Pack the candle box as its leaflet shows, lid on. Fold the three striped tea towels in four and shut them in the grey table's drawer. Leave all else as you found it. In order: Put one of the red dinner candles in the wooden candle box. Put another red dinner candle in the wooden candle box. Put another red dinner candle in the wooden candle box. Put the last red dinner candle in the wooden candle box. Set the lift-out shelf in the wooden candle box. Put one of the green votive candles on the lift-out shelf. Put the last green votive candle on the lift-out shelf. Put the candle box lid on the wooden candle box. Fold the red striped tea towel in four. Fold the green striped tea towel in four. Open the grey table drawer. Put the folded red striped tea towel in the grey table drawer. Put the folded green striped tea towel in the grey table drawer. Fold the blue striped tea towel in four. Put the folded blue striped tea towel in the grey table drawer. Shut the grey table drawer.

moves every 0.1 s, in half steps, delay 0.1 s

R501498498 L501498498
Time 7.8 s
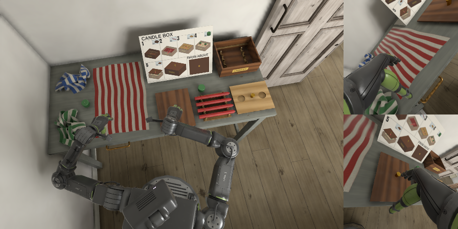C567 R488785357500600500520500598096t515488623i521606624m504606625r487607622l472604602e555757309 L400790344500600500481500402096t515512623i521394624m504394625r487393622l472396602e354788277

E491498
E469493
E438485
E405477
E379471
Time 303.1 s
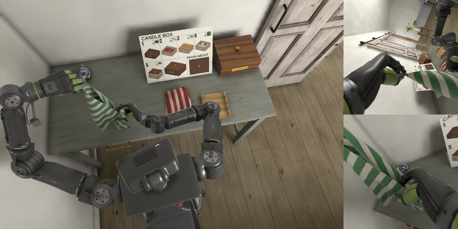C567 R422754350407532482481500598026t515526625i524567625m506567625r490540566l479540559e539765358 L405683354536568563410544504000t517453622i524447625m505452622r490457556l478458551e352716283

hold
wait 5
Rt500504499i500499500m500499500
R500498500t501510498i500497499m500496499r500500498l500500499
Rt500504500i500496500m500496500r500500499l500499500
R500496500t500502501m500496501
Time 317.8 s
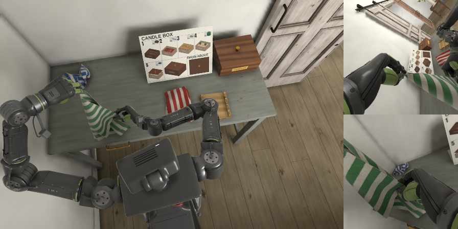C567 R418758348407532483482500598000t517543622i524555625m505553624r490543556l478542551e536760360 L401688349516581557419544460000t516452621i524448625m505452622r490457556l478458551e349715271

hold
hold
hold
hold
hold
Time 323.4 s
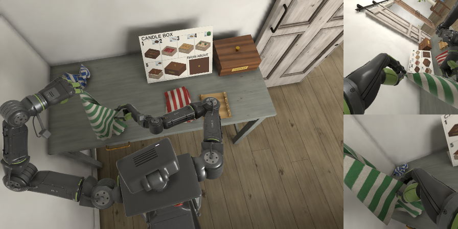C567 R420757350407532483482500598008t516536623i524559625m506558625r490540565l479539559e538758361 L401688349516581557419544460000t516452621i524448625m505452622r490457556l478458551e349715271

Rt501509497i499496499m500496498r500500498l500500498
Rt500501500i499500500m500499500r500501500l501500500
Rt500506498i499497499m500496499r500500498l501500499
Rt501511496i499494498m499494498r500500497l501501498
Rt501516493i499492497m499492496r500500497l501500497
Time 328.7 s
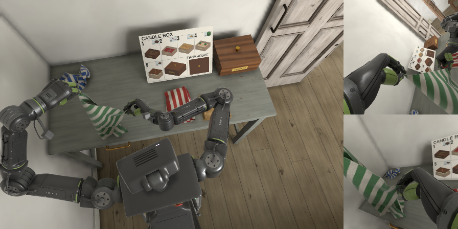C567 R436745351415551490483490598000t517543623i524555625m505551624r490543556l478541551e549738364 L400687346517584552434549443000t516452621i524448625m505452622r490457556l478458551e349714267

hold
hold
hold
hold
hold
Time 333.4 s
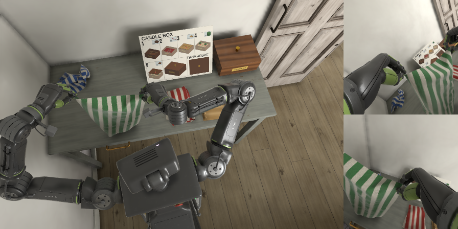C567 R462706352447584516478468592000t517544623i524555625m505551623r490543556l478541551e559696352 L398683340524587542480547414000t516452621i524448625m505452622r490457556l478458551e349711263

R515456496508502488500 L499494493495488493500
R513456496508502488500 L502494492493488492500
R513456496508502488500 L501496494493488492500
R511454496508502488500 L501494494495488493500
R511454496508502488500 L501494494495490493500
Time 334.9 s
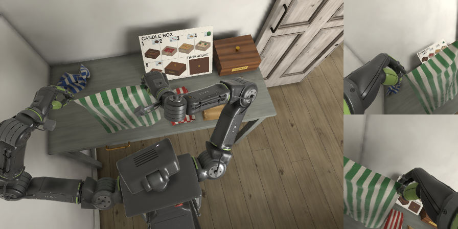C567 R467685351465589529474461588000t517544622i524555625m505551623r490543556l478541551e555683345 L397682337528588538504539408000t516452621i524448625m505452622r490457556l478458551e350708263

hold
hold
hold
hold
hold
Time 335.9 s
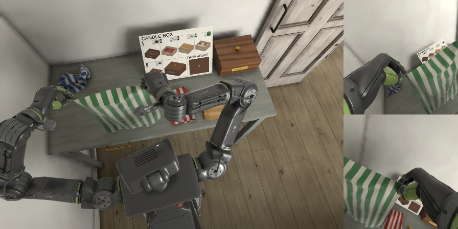C567 R467685351465589529474461588000t517544622i524555625m505551623r490543556l478541551e555683345 L397682337528588538504539408000t516452621i524448625m505452622r490457556l478458551e350708263

R503502499 L502502501
R499508502501502498500 L499508502501498503500
R496518504502502496500 L496518503500494504500e497506487
R493526510503502495500 L495526506500492504500e496508485
R490532515502502496500 L493532510500492504500
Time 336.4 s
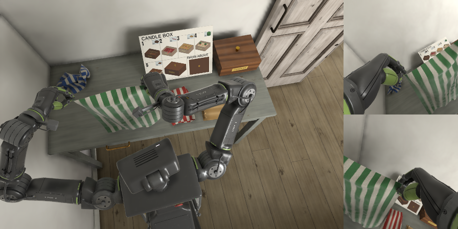C567 R466689353469590531474461588000t517544622i524555625m505551623r490543556l478541551e553683346 L395686339525589539506539408000t516452621i524448625m505452622r490457556l478458551e349710261

R491536518501502498500 L490538515500494504500
R493534523 L490536520501496503500
R493532528 L492534525
R494530530500500500500 L494532530
R495530533e504518511 L493530532
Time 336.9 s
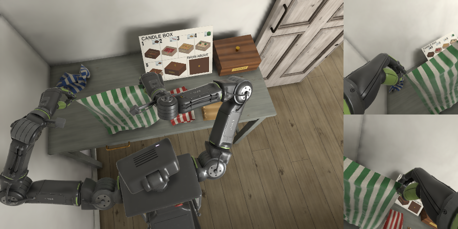C567 R462699360470590531474461588000t517544622i524555625m505551623r490543556l478541551e552688350 L392696345522589540508539408000t516452621i524448625m505452622r490457556l478458551e348714259

R495528533 L493528532
R497528532 L495526533
R496528534 L496526534
R496528534502500501500 L496528534
R497526532 L496528534502500501500
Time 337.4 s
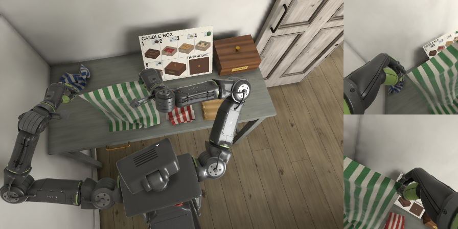C567 R460707370470590531474461588000t517544622i524555625m505551623r490543556l478541551e553694353 L389705355521589540508539408000t516452621i524448625m505452622r490457556l478458551e348717262

R498528530504500502500 L497528532
R497528532 L497528532504500500500
R497528532502500501500 L497528532
R497528532504500502500 L497528532504500502500
R497530532e504518506 L497528532e501502507
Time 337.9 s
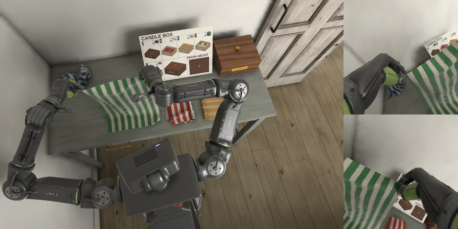C567 R458716379469589534474458587000t517544622i524555625m505551623r490543556l478541551e554701356 L387713365521588542508542409000t516452621i524448625m505452622r490457556l478458551e347719265

R497530532504500500500 L497530532503498499500
R496528530 L495528531504498500500
R496530530 L495532531
R496532530502500501500 L495530531503500499500
R496532530 L498530530
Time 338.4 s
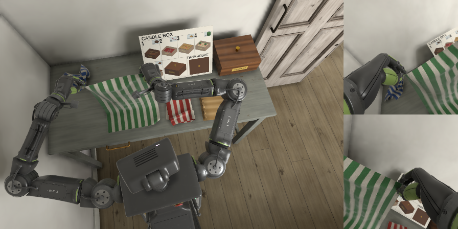C567 R457725389469588535474456586000t517544622i524555625m505551623r490543556l478541551e554707359 L386722374521587544508544410000t516452621i524448625m505452622r490457556l478458551e348721268

R499532529504500502500 L499532529502500501500
R499532529 L497532528504500502500
R497532528 L496532530
R497532528502500501500 L496532530
R497534528e497518505 L496534530503500499500
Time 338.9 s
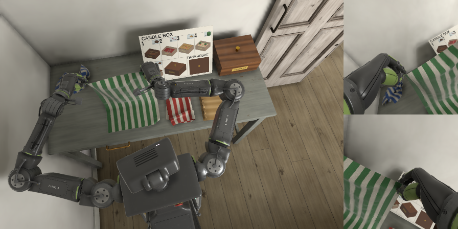C567 R455734397469587537474455585000t517544622i524555625m505551623r490543556l478541551e554714361 L384732383521587545507545411000t516452621i524448625m505452622r490457556l478458551e348724272

R496532530 L497534528
R497532528502500501500 L497534528
R497532528504500502500 L496532530502498501500
R497534528 L496530530504498502500
R497532528 L497532528
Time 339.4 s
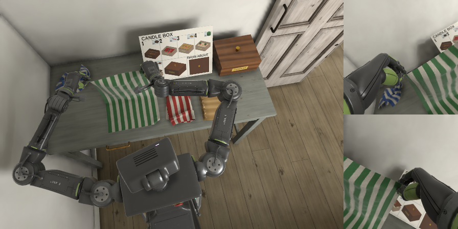C567 R453744406468587538475453585000t517544622i524555625m505551623r490543556l478541551e553719362 L382742392520586547508547412000t516452621i524448625m505452622r490457556l478458551e349727277

R497530528502500501500 L497532528503500499500
R498528526 L498530526e505506521
R498524521502500501500 L498524521502500501500e506500519
R500518513e495508502 L499514515e504504513
R501510507502500501500 L501508507
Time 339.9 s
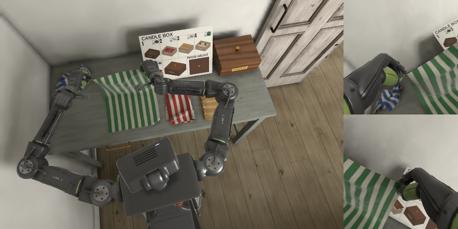C567 R452752412468586539475453584000t517544622i524555625m505551623r490543556l478541551e551724363 L381750399521585548508548412000t516452621i524448625m505452622r490457556l478458551e350728281

R501496503
L501500498
hold
hold
L503496499
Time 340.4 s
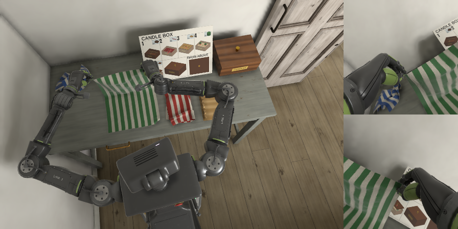C567 R452752413468586540475452584000t517544622i524555625m505551623r490543556l478541551e551724363 L381751399521585548508548413000t516452621i524448625m505452622r490457556l478458551e350729282

hold
hold
L503496499
hold
L503496499
L503496499
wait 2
R504500493 L504500493
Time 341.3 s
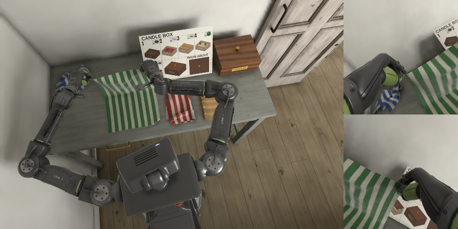C567 R452752413468586540475452584000t517544622i524555625m505551623r490543556l478541551e551724363 L381750400521585548508548413000t516452621i524448625m505452622r490457556l478458551e350729283

R505504489 L506502487
R508508479 L508508479
R510512471 L510512471
R511516465 L512518463
R513520462 L512520459
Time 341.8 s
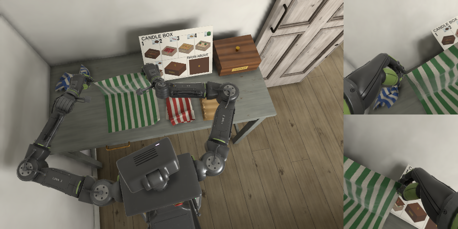C567 R454755407467586540475452584000t517544622i524555625m505551623r490543556l478541551e553726363 L383754394520585548508548413000t516452621i524448625m505452622r490457556l478458551e349731277

R514522460 L514522460
R513522462e505508498 L514524460
R513522462e505506498 L514524460
R512524463500498500500 L513524462500502500500
R512528463 L513528462
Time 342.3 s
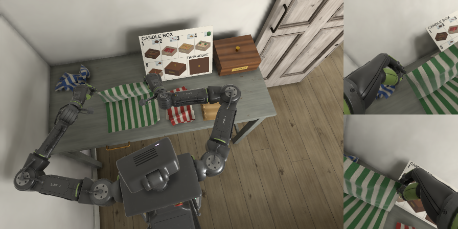C567 R456762397467586540475452584000t517544622i524555625m505551623r490543556l478541551e556730362 L385761383521585549507548413000t516452621i524448625m505452622r490457556l478458551e347733268

R512526463500498500500 L512526463500504500500
R511528465500496500500 L512526463
R513528466 L512528463500502500500
R513528466498498499500e508516497 L514530464500504500500
R513528466498498499500e504512497 L514530464
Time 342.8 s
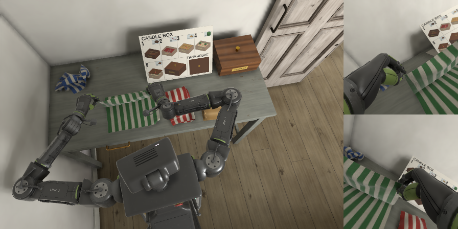C567 R459770387467586539473452583000t517544622i524555625m505551623r490543556l478541551e558735361 L388769373522585548505548413000t516452621i524448625m505452622r490457556l478458551e346735260

R513528466500496500500e504516496 L514530464498502499500
R512528468e504522496 L511528465498504499500
R512532468498498499500e504520497 L510532467
R511530470497496501500e503518495 L512532468498502499500
R511532470497496501500 L511534470497502501500
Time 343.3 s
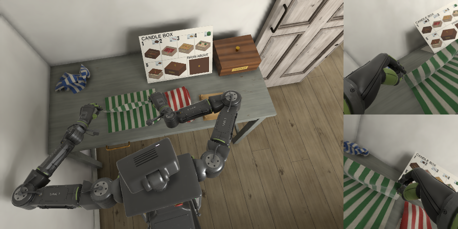C567 R462779379466586537470453583000t517544622i524555625m505551623r490543556l478541551e560740360 L391779364524585547503547412000t516452621i524448625m505452622r490457556l478458551e347737253

R510534471498498499500 L513534471497504501500
R512534472496498498500 L513534471497504501500
R512534472496496498500 L510534471496504500500
R512534472498496499500 L513534471
R512534472498496499500e503516495 L511536470497502501500
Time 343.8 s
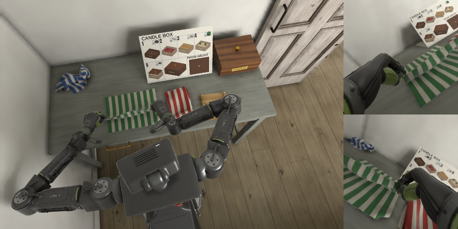C567 R464789371466588534467455583000t517544622i524555625m505551623r490543556l478541551e562747358 L394789356525587543500545411000t516452621i524448625m505452622r490457556l478458551e347737249

R512534472 L510536471497504501500
R509534473497496501500 L510534471498504499500
R509536473 L510534471498504499500
R511534474500496500500 L510536471500506500500
R510532476500494500500 L508532475
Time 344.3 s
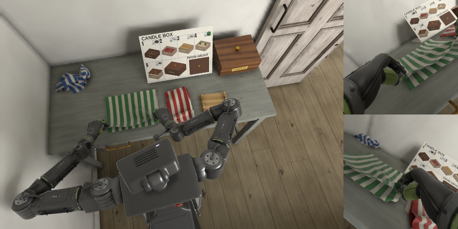C567 R467799364465588531464456582000t517544622i524555625m505551623r490543556l478541551e563753356 L396799348527587541496544410000t516452621i524448625m505452622r490457556l478458551e347739246

R508528479500494500500e504512493 L506528479500504500500
R505518485 L505520485
R502510492 L504510491
hold
R503500499
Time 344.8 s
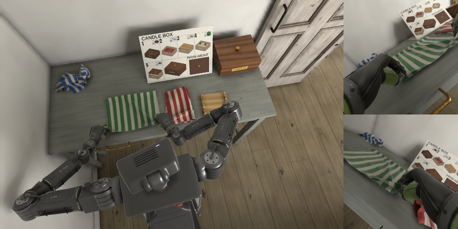C567 R467804361464588530462456582000t517544622i524555625m505551623r490543556l478541551e564756355 L397804345528587541495544410000t516452621i524448625m505452622r490457556l478458551e348739245

hold
hold
hold
hold
L501500498
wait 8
Rt500514494i498491497m501494497r500500501 L503500499t501488495i497509496m500503498r500500501
R503500499t499504498i499497499m501501500r500499504l500499501 L501500498t500498499i499502498m501497500r500501502l501502502
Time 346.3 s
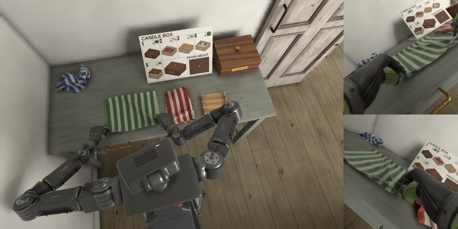C567 R468804361464588530462456582000t517544622i524555625m505551623r490543556l478541551e564756355 L397805345527587541495544410000t516452621i524448625m505452622r490457556l478458551e348740245

R504500497t498492501i500504500m501508501r500498508l501498506 Lt500511502i501492500m501489502r500502505l500501504
R503500495t498489502i500506500m500510502r500499506l501498507 L499498497t499514503i500493500m501489503r500503508l500502505
R504498491t497484502i500510500m500514502r500499503 L498498495t499522504i499489501m500487503
R505496489t499490501i500507500m500508501r500500502l500500503 L497496492t499513502i499493500m500493501r500501505l500500502
R507494486r500500502l500500502 L496494489m500495500l500500502
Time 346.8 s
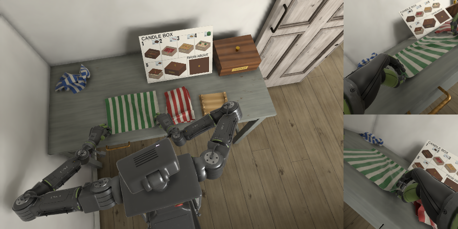C567 R468805359464588530462456582017t515531624i524563625m506563625r490541563l479539558e564756355 L396805344528587541495543410016t515469625i524437626m506438625r490460564l478461556e348739244

R508492484t500498500i500502500m500502500 L495492488t500502500i500497500m500496500
R507488486r500499501 L495486488i500498500l500500502
R506484487t500494500i500506500m500505500r500499501 L494482490t500504500i500495500m500495500
R504480493499496497500t500495500 L496480494498504504500t500505500m500495500l501500501
R501480498496494494500 L501480498496506504500
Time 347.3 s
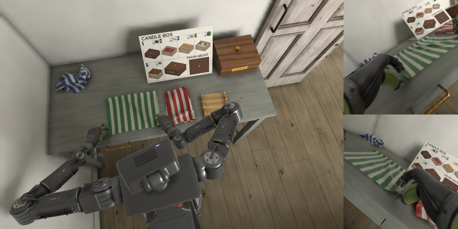C567 R469802356464588530462457581028t515525624i524568625m506569625r490540566l479539560e565756354 L394802341527587540494543410027t515474625i524432625m506432625r490460566l478460559e348735241

R500478500496492494500e502468510 L502478501495506506500
R502478501496492496500 L504478502495508506500i500499500
R502480501496492496500 L502478501496508504500
R500480500496492494500t500495500i500504500m500505500 L502476501496506504500t500505500i500495500m500496500
R502476501495492493500 L502474501493508505500
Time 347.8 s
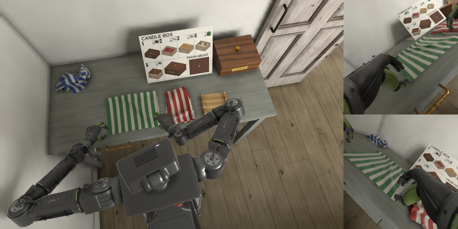C567 R469797356467591524453462580033t515523624i524571625m506571625r490540566l479539560e566748356 L394797341525590534486538409033t515477625i524429625m506429625r490460566l479460559e348733240

R502472501493492492500 L502474501492510507500
R499472502496490491500 L504472502492510507500
R499474502496488491500 L504472500492510507500m500499500
R502480501 L505478498495508506500
R503490499498498499500
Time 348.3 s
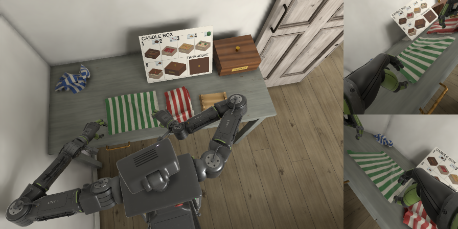C567 R469790356473595517443470577042t514518624i524575625m506575625r490540566l479539560e567739357 L394790341522594525476530408042t515482625i524425625m506425625r490460566l479460559e348732240

L503496499500502500500
hold
hold
R498498504500498500500 L506498501499502502500
R493498510499494497500 L512498504499506502500
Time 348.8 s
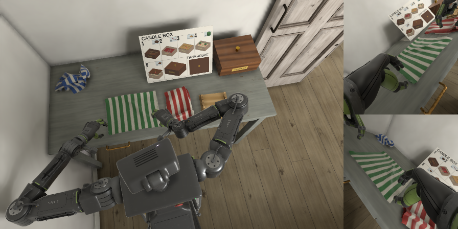C567 R469790356473595516443470577042t514518624i524575625m506575625r490540566l479539560e568739357 L394789341522594525475530408042t515482625i524425625m506424625r490460566l479460559e348732241

R485498521500488496500e493474505 L519498507498514504500
R475498532499482493500i500501500 L525498513498520508500
R467498539500476491500 L529498517497524510500
R462498544500474491500 L534498517496526512500
R463496546500474491500 L536496518496528512500e498526553
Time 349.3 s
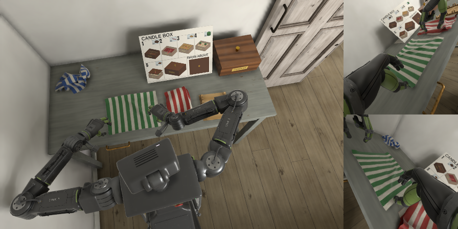C567 R462790364477597512429475566042t514518624i524576625m506575625r490540566l479539560e563731359 L400790344520596519458525413042t515482625i524425625m506424625r490460566l479460559e347739249

R463496546500474491500m500501500 L538496519496528512500i500499500
R461496546497474492500 L538496517496528512500
R462498544497474492500e447448511 L538496514496528512500
R462496544500474491500e442440509 L537496516497528510500
R464496545500474491500t501499500e435442505 L537496516497528510500t500501500m500499500
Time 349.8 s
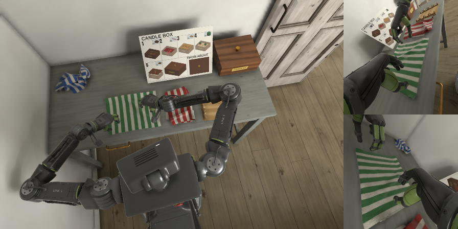C567 R451790377484599505413483547043t514518624i524576625m506576625r490540566l479539560e550717363 L410789349513599511434516427043t515482625i524424625m506424625r490460566l479460559e348746265

R464496545500476491500e437462504 L536498514496528509500
R464496545502476492500e449502508 L536502514496528509500
R462504539500474491500e462548514 L537508512498528508500
R460510536499474493500 L540512509499528506500
R456514534499472493500 L541514507497528505500
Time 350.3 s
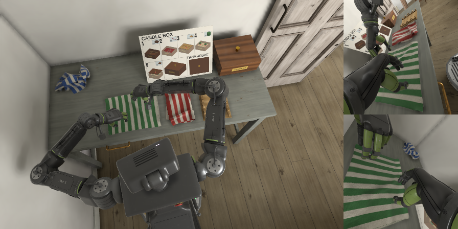C567 R440790389492600502403492525044t515517624i524576625m506576625r490540566l479539560e536721365 L419791353507600505415508448044t515483625i524424625m506423625r490460566l479460559e352751281

R454518533501472494500 L541514507497530505500
R454518533501472494500 L540512509499530506500
R454518533501472494500 L540514509499530506500
R461524528501476494500 L535520506497526505500
R471532521500482496500 L530528504498522504500
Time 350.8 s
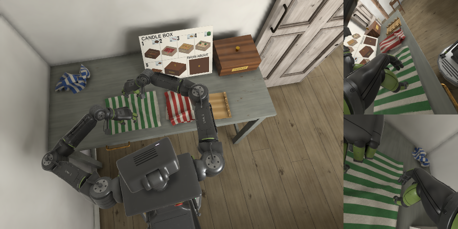C567 R427796398498600500400498498044t515517624i524576625m506576625r490540566l479539560e514737364 L430796356502600501404502474044t515483625i524424625m506423625r490460566l479460559e360755295

R486538511 L520538501499512502500
R496544503503498499500 L511546501
R504534500 L504538500502500501500
R504520497502500501500 L504524497
R504510500 L501510498
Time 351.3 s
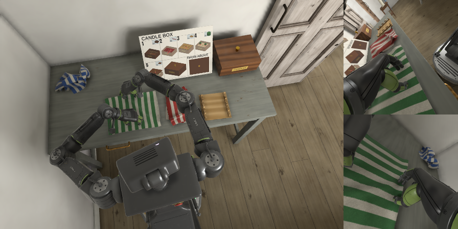C567 R424806401500600500400500492044t515517624i524576625m506576625r490540566l479539560e507744361 L433806357500600500402500481044t515483625i524424625m506423625r490460566l479460559e362760296

R503502499
hold
hold
R503504499t500503500i500499500m500499500 L503502499t501497500i500501500m500501500
Rt500511499i499496500m500495499r500500499l500500498 L503504499t501490499i500504500m500505499r500499499l500500499e500496504
Rt501521496i499491499m500491498r500500497 Lt502480496i499509499m500509498r500500497l500500497
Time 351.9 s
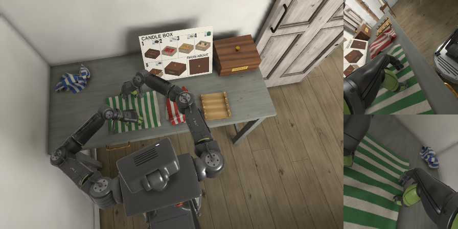C567 R424807401500600500400500492043t515518624i524575625m506575625r490540566l479539560e507745361 L433807357500600501402500481043t515482625i524424625m506424625r490460566l479460559e362760296

Rt502529492i499487497m500487496l501500497 Lt503471492i499514497m499513496
Rt502519494i499489498m500490497r500500497 Lt502480495i499512498r500500497
Rt500505500i500494500m500495500r500500497l501501497 Lt500495499i500506499m500504499r500500497l501499498
Rt499494503i500499501m500500502r500500497 Lt499505503i500501501m500500502r500500497l501499498
Rt499492503i500501501m500502502r500500499l500500499 Lt499507503i500499501r500500499l500500499
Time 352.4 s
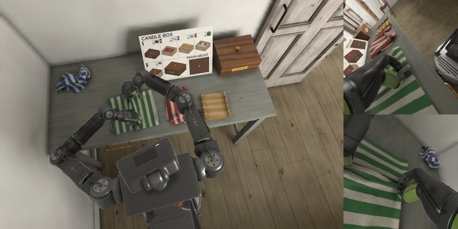C567 R424807401500600500400500492005t517542620i523563623m506562622r490540561l479540555e507745361 L433807357500600500402500481006t517458620i523437623m506437622r490460561l479460555e362760296

R505502498t499489503i500504501m500504502r500500502l501500502 Lt499510503i500496501m500497502r500500502l500500501
Rt499486503i501507502m500507502r500499503l500500502 Lt499514503i501493502m501494502l500501504
Rt499487503i501508502m500507502r500500502l500500502 Lt499514502i501492501m501493501l500501504
Rt499489502i501508501m500507501r500500502l500500502 Lt499513502i501493502r500500502l500501503
Rt499491501i501507501m500506501r500500502l500500502 Lt500511501i501494501m500496500r500500502
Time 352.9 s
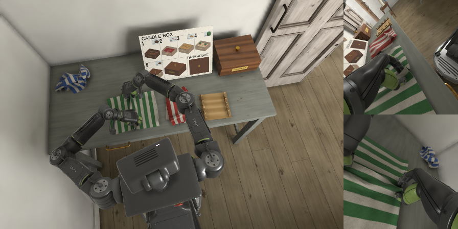C567 R424807401500600500400500492026t515527624i523568625m506568625r491540563l479540557e507745361 L433807357501600501402501481026t515472623i523432625m507430625r490460563l479461558e362760296

Lt500509501i501495501m500499500r500500502l500500501
Rt500493501r499500502l500500501 Lt500507501
Rt501503500i499500500m500499500 Lt500497500i500501500
Rt501511498i500496499m500496499r500501499l500500499 Lt501488498i499506499m500504499r500499499l501500499
Rt502518496i499493499m500493498r500500497l500500497 Lt502479495i499510498m499508498r500500497l501500497
